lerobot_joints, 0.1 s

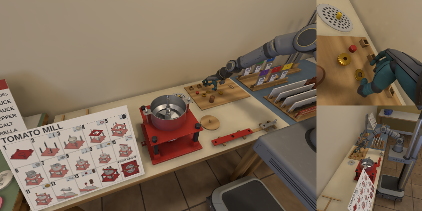R joints 12 63 21 78 0 9 -32, 628 76 816, 0 0 -100, 91 42 0, 25, tips 13 13 91, 13 66 92, 5 37 62. Torso joints 590. Base. Camera -19 595 1409, 71 -19 -68, -31 -95 -6
{"j1.pos": 12.2, "j2.pos": 62.8, "j3.pos": 21.2, "j4.pos": 77.6, "j5.pos": -0.2, "j6.pos": 8.6, "j7.pos": -32.3, "grip.pos": 31, "thumb_x.pos": 13.5, "thumb_y.pos": 13.2, "thumb_z.pos": 90.8, "index_x.pos": 13.2, "index_y.pos": 65.6, "index_z.pos": 91.8, "middle_x.pos": 5.4, "middle_y.pos": 36.8, "middle_z.pos": 62.1, "t1.pos": 590.0, "forward.pos": 0.0, "left.pos": 0.0, "turn_left.pos": 0.0}

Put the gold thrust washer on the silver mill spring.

{"j1.pos": 11.9, "j2.pos": 64.2, "j3.pos": 21.1, "j4.pos": 76.5, "j5.pos": -0.3, "j6.pos": 8.4, "j7.pos": -32.4, "grip.pos": 31, "thumb_x.pos": 13.3, "thumb_y.pos": 13.0, "thumb_z.pos": 90.8, "index_x.pos": 13.3, "index_y.pos": 65.6, "index_z.pos": 91.8, "middle_x.pos": 5.4, "middle_y.pos": 36.8, "middle_z.pos": 62.2, "t1.pos": 590.0, "forward.pos": 0.0, "left.pos": -0.2, "turn_left.pos": 0.0}
